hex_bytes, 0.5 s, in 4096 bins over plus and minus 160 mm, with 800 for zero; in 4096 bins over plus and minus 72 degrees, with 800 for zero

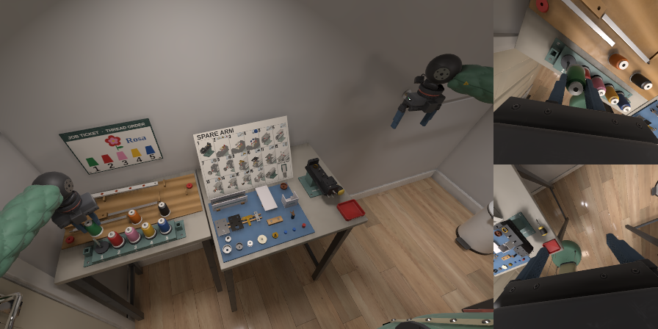R 613 532 715, 0 100 0, 99 0 13, 110. L -528 713 391, 0 100 0, 76 0 65, 33. Base. Camera 1722, 0 73 69, 100 0 0

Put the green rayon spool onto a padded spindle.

8098008068008008000007C7737838800800800BBB800800800
